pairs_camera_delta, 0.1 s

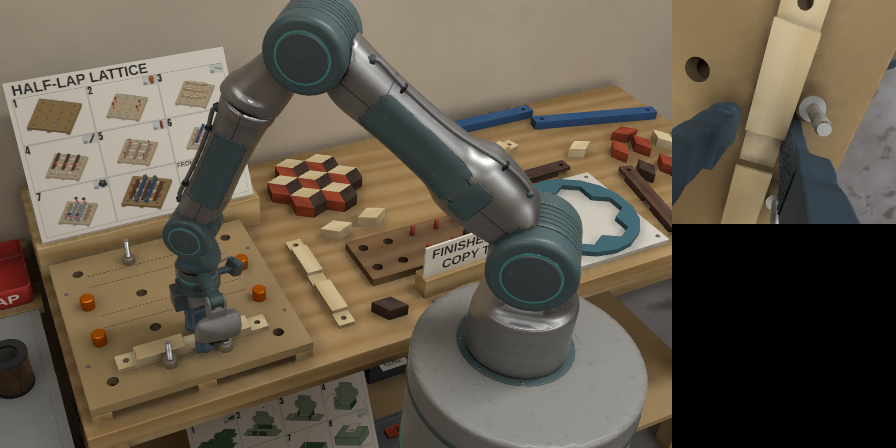R -222 200 1427, -3 79 61, 42 56 -71, 39. Base. Camera 1077, 2 -80 -60

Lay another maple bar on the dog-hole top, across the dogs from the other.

position x=+1 y=+1 z=-1 | base forward=+0 left=+0 turn_left=+0.0
